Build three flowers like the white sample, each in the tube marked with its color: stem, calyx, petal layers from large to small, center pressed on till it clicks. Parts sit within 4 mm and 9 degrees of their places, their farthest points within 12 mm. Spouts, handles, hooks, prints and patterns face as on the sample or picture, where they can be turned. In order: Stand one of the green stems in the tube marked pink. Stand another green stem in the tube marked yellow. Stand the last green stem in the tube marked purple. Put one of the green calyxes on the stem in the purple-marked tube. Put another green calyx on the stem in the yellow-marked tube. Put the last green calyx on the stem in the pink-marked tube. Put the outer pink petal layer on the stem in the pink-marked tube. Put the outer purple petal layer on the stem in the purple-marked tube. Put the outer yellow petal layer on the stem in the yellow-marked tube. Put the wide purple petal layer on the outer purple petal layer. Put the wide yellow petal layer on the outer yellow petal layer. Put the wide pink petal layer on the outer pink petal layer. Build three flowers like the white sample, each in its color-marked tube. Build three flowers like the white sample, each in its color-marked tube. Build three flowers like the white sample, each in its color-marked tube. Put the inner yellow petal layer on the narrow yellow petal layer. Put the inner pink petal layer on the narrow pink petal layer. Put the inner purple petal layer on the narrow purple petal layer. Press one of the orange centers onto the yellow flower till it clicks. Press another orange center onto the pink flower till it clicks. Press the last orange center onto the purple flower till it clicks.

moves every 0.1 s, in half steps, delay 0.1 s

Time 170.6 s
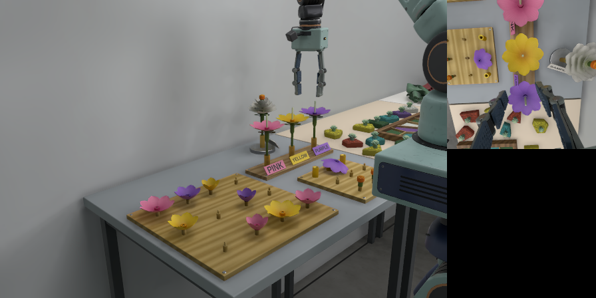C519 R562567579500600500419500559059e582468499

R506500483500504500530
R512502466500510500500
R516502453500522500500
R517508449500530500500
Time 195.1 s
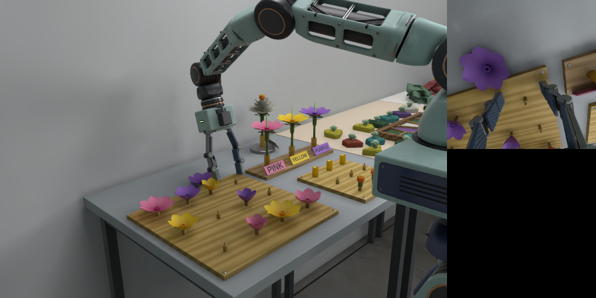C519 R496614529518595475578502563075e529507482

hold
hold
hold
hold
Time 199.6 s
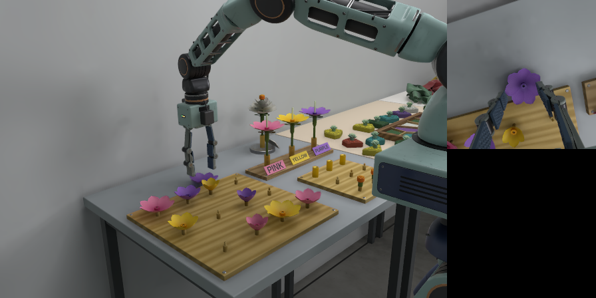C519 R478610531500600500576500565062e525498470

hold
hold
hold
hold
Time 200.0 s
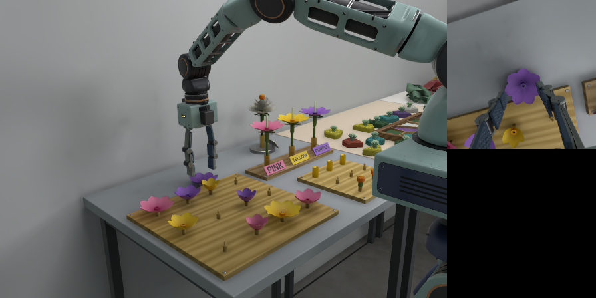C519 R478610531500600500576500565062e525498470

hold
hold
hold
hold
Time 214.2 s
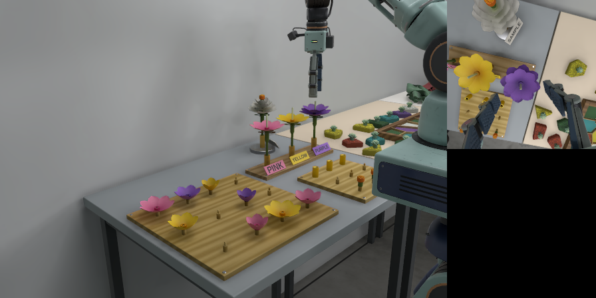C519 R569569589500600500534500594090e569479503

R487502463
R477504436500502500500
R471508417
R467512406500504500500
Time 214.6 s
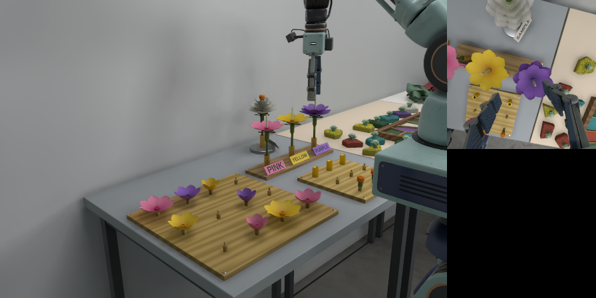C519 R566570578500600500535500594086e566474497

R467514404
R467516404498504500500e483462434
R467520406498504500500
R467522406498504500500
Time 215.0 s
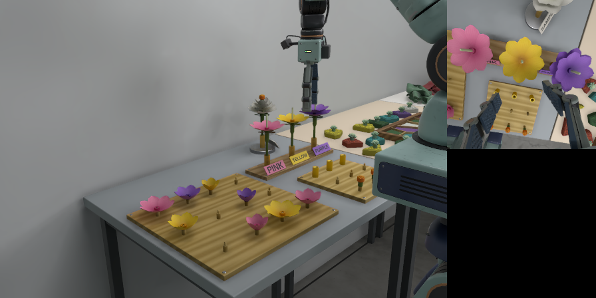C519 R557574555500600501538499593086e562461478

R467522404
R467524406498504498500
R467526406
R467528406500504500500
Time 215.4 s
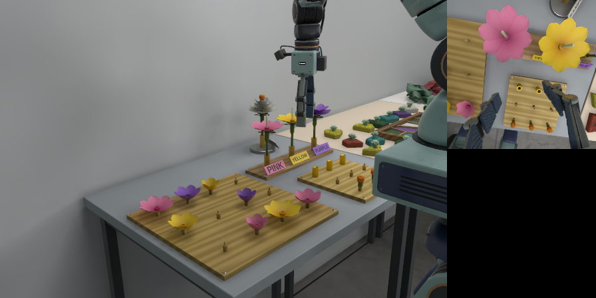C519 R550580533500600500540500592086e562455466

R467526408500504500500e495486450
R465528408498504500500e492490455
R465530408498504500500e494492458
R467530406e495494460
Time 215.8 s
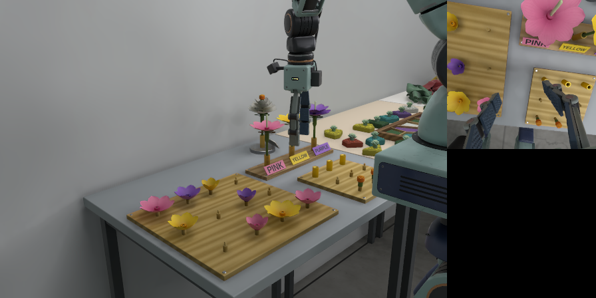C519 R543586515500600501543499590086e561453457

R469530407498504500500e493496463
R469532407e489500463
R467534410500504500500
R467536410
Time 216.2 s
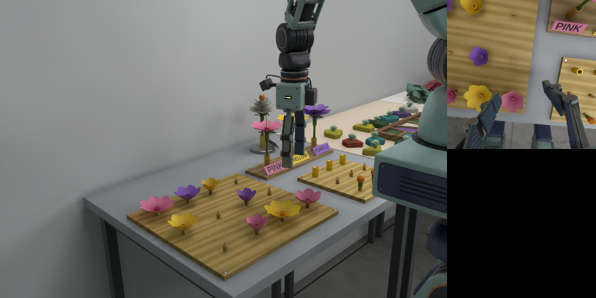C519 R537593495500600500545500589086e559452448

R467536410498502500500
R470538411498504500500
R471536419
R479532438
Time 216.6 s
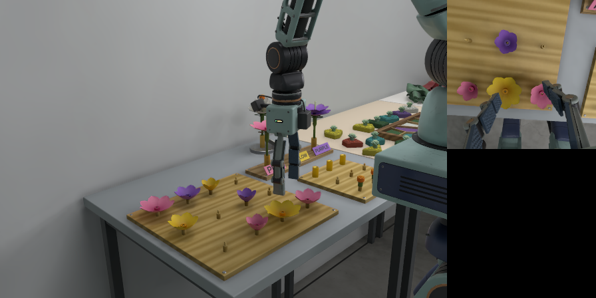C519 R530601475501600500548499588086e555454441

R487524463
R494514485
hold
hold
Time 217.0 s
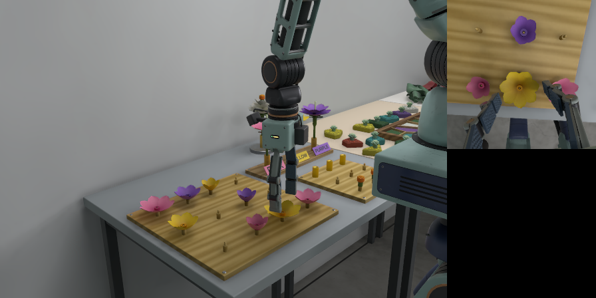C519 R527606467501600500548499588086e551456438

hold
R498506498500502502500
R497514496500504500500
R500522498
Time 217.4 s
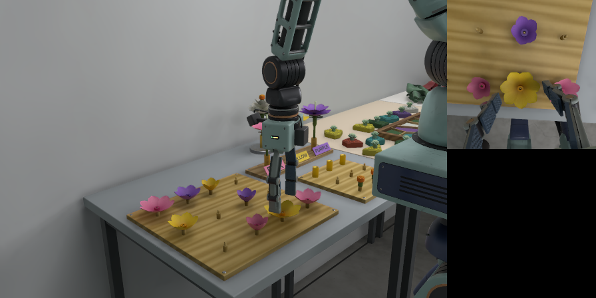C519 R527606467500600500549500587086e551456438

R500524498500500500500
R500518500
R500512502
hold
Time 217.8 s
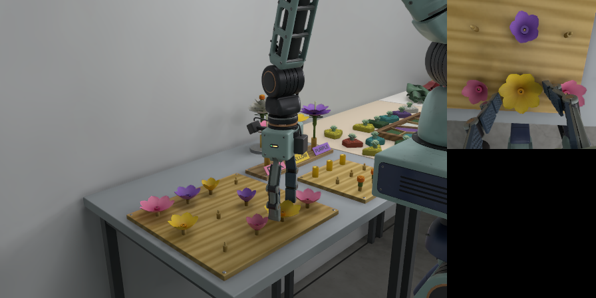C519 R527611467500600500549500587086e547460441

R500502500
hold
hold
R500500500500500500488
hold
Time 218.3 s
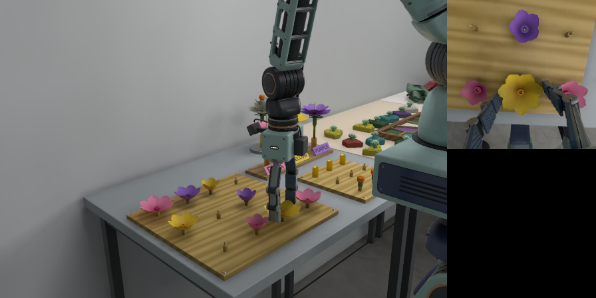C519 R527611467500600500549500587086e547460442

R500498500
hold
hold
hold
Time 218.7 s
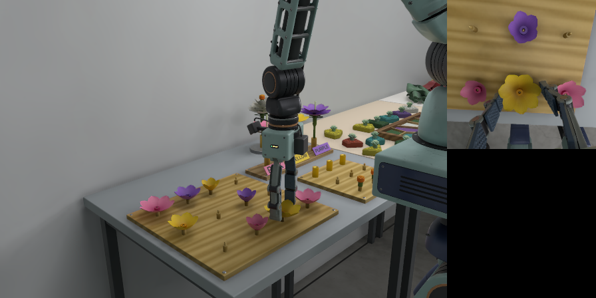C519 R527611467500600500549500587075e547459441

hold
R497496496
R497494496
R500496498
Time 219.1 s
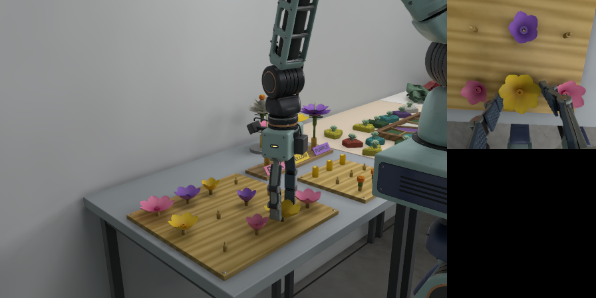C519 R527610467500600500549500587075e547459441

hold
R500500500
hold
R500500500500500500490
R500498500500500500490
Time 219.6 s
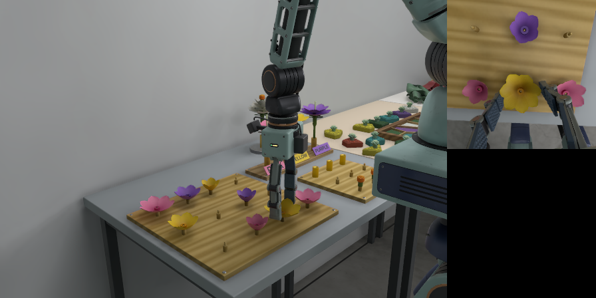C519 R527610467500600500549500587074e547459441

R500498500500500500490
R500498500500500500496
hold
R500498500
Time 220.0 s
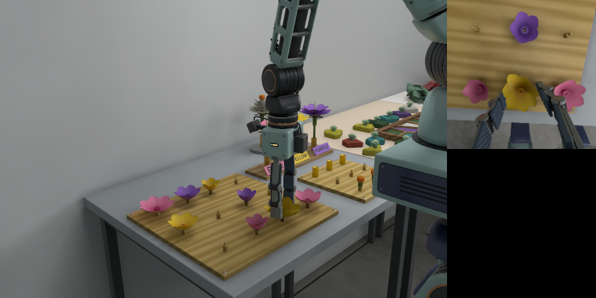C519 R527610467500600500549500587062e548459440

R500496500
R500492500
R500490500
R500490500
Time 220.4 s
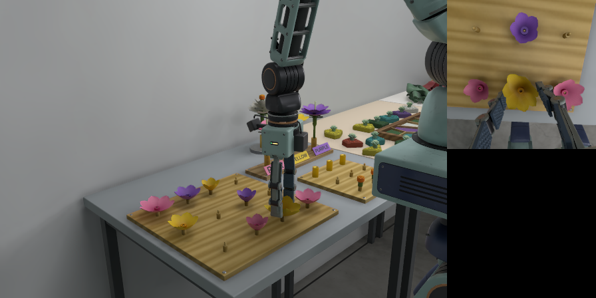C519 R527609467500600500549500587062e548458440

R500490500
R500488500
R500488500
hold
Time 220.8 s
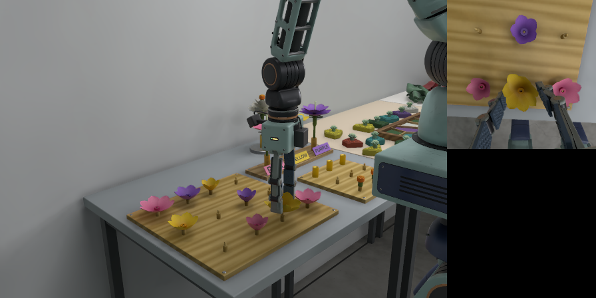C519 R527606467500600500549500587062e550457438

hold
hold
R500492500
R500482500
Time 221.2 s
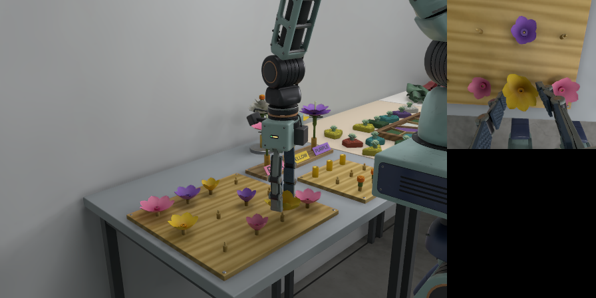C519 R527605467500600500549500587062e551456437

R500472500e520486481
R501468504e524484481
R503458522500498500500e529480494
R510456545500492500500e531480508
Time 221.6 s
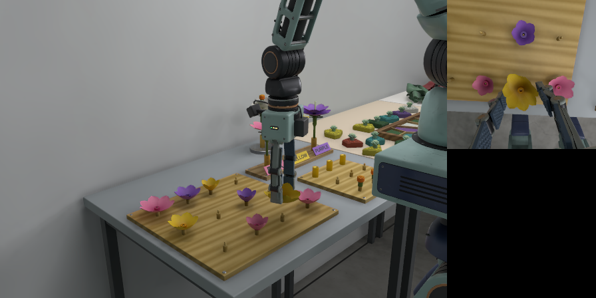C519 R527599468500600500549500587062e557452435

R513458563500482500500
R516464571500472500500
R516468574500466498500
R516470576500462498500
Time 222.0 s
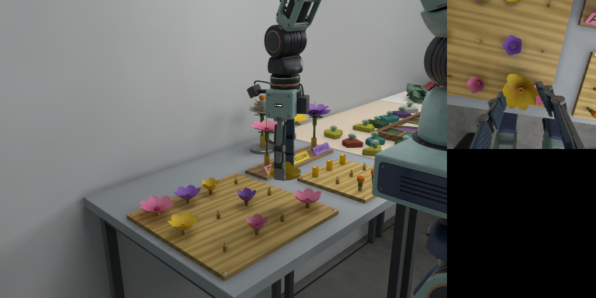C519 R530591480500600500537500593062e562450439

R516474574500464500500
R516476573500464500500
R516476576500464500500
R516476576500464500500
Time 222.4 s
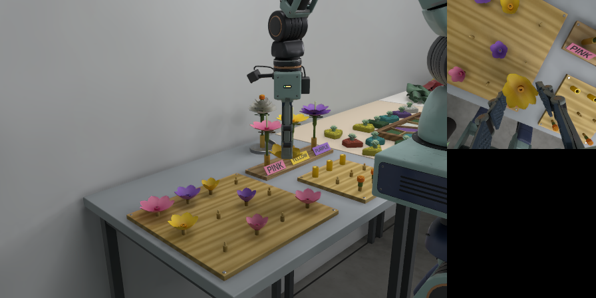C519 R534584499500600499506501600062e565449450

R516476576502464500500
R516478574502464500500e496508529
R516478576500464500500
R515478577500464500500
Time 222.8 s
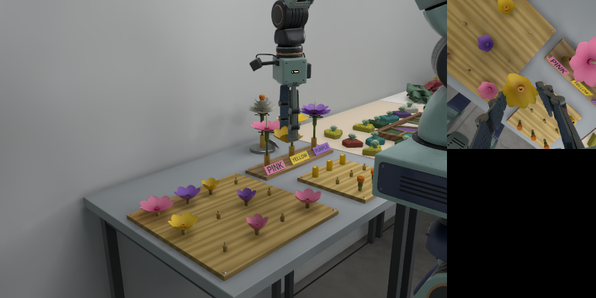C519 R537578516500600500478500598062e565451458

R517478578502464500500
R517478578502462500500
R516478576500464500500
R517480578500464500500
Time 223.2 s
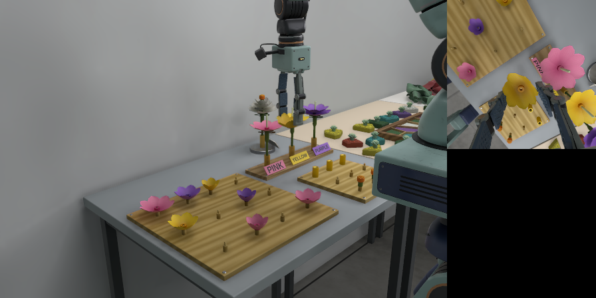C519 R540574531500600500455500589062e566452464

R516480576500464500500
R516480574500466500500
R513484565502476500500
R512486555502486500500
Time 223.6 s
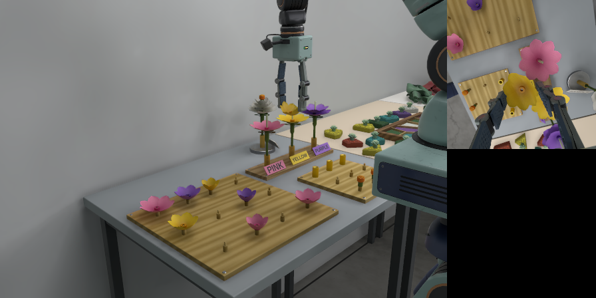C519 R544569548500600499433501574062e566457475

R507490539502492500500
R505494525
Re494506503
R500498502
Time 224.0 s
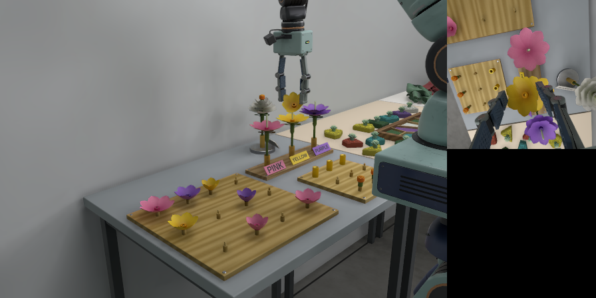C519 R546567558501600500427500569062e566460480

R498500500
hold
hold
hold
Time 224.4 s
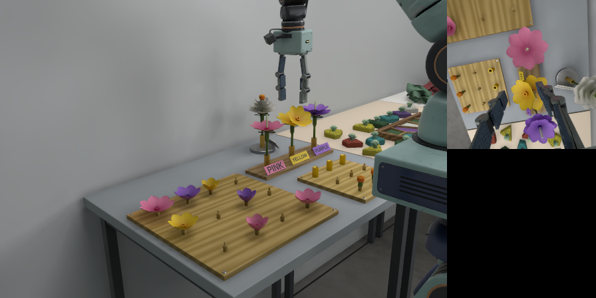C519 R546567558501600500427500569062e566460480

hold
hold
hold
hold
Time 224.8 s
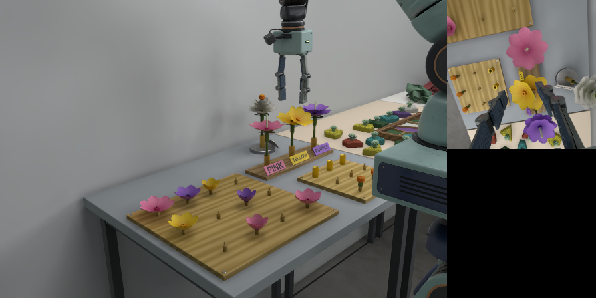C519 R546567558501600500428500569062e566460480

hold
hold
hold
hold
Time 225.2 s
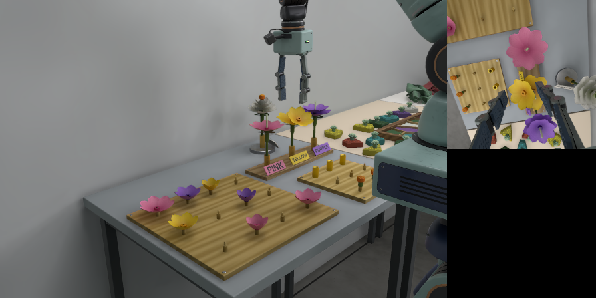C519 R546567558501600500428500569062e566460480

hold
R506504497506492501525
R512506496512482500500
R513506494518474500500
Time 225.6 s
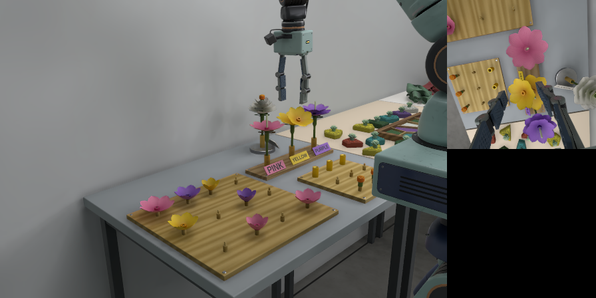C519 R546567558500600502426499567062e567459479

R514508496520472499500
R512506496522472501500
R512506496522472501500
R512506496522472499500
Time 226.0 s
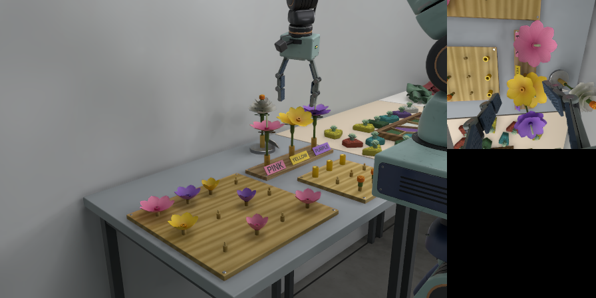C519 R549569557497598519413488547087e573452471

R512506496520472499500
R512506496520470499500
R514506496522472499500
R510510497522472499500
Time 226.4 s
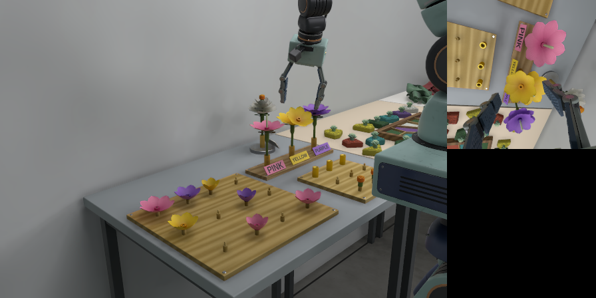C519 R552570556493594532405483528087e577449468

R510512497520472499500
R506512499520472501500
R504512499520472501500
R502514500518474500500
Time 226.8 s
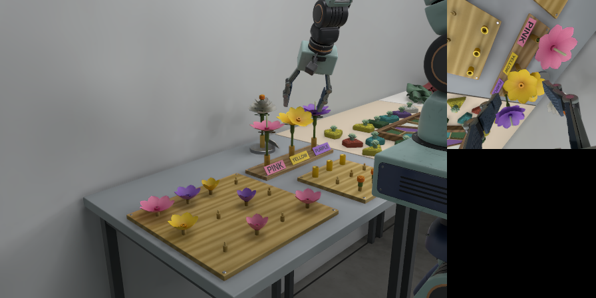C519 R554573556483587547402481501087e587447468

R500516502516478500500
R498510500508488501500
hold
hold
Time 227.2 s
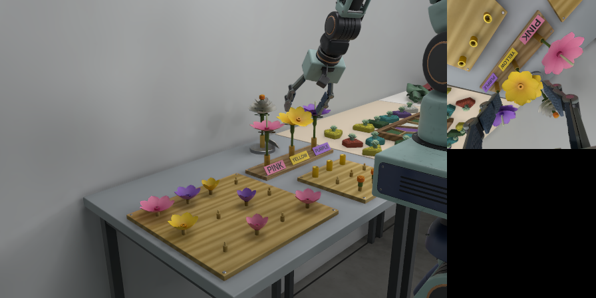C519 R554575556477582552403482486087e592447471

hold
R501506508
R500514512
R498518512498500500500
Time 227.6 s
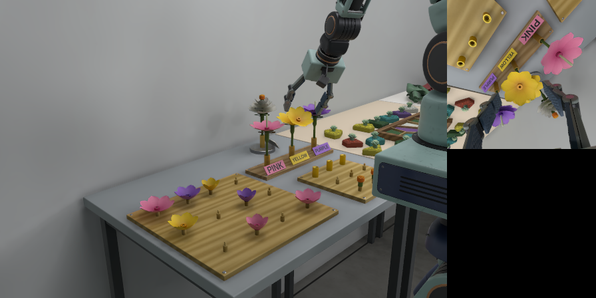C519 R554576556477582552403481486087e592448472

R498518512
R496518513
R495518511
R495518509
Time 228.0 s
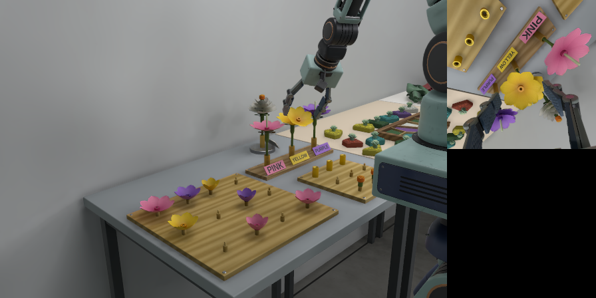C519 R553580559477583551403481487087e591450477

R495514511
R497508506e487506506
Re490502499
hold
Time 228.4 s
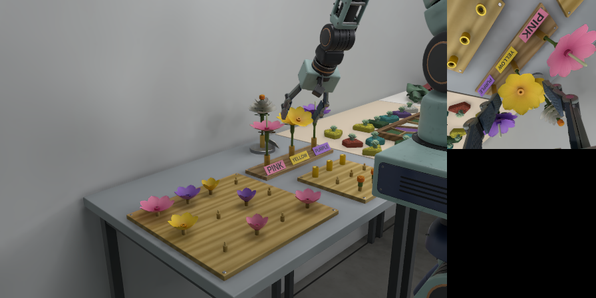C519 R552583561477583551403481486087e589452480

hold
R502496498500500500474
R503490494
R505482489
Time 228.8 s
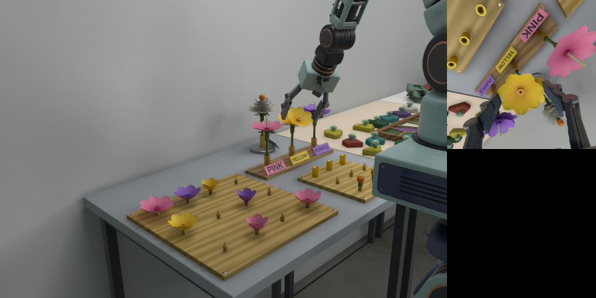C519 R553582561477583551403481487082e589451479

R506478487
R504476487
R503476492
R501480496
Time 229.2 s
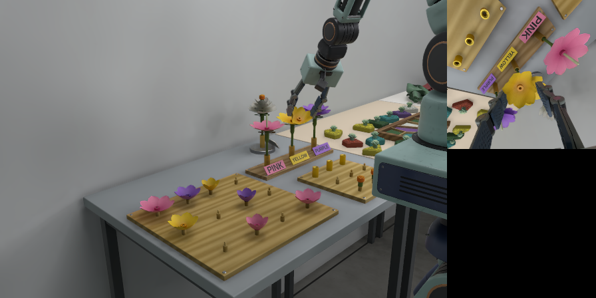C519 R554577558477583551403481487061e591448474

R502486500
R500492502
hold
hold
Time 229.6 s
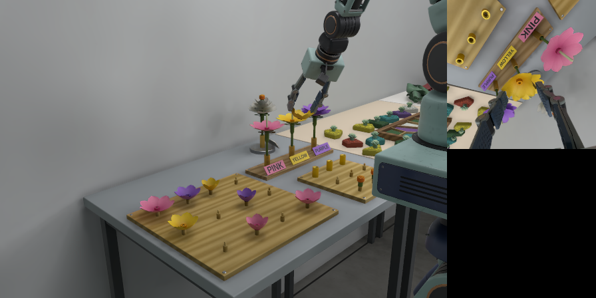C519 R554574558477583551403481486061e592448472

hold
hold
hold
hold
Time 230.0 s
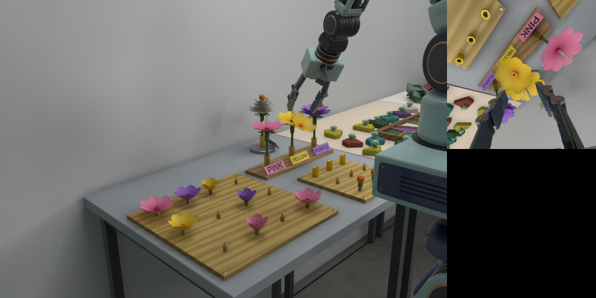C519 R554574558477583551403481487061e592448472

hold
hold
hold
hold
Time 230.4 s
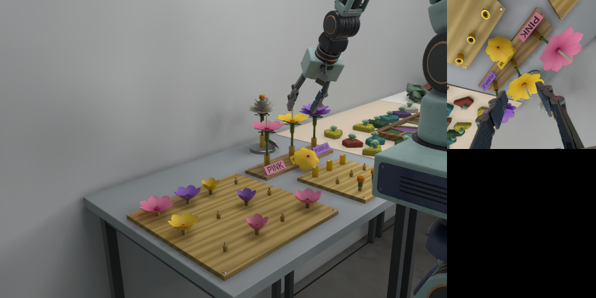C519 R554574558477583551403481487061e592448472

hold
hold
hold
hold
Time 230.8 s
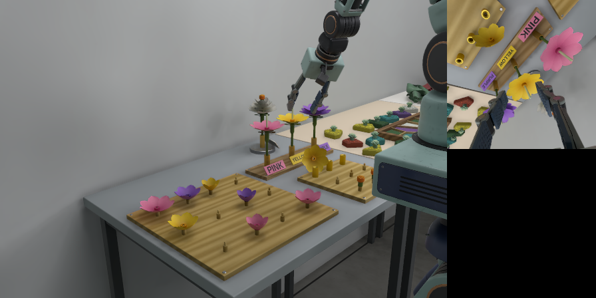C519 R554574558477583551403481487061e592448472

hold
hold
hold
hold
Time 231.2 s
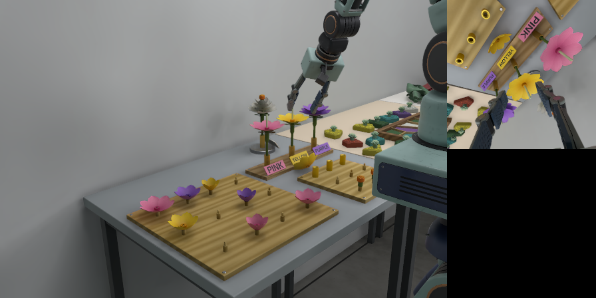C519 R554574558477583551403481487061e592448472

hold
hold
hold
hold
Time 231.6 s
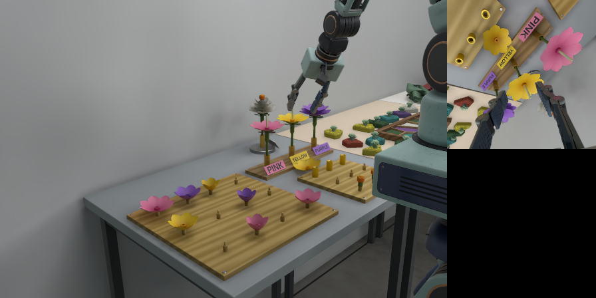C519 R554574558477583551403481487061e592448472

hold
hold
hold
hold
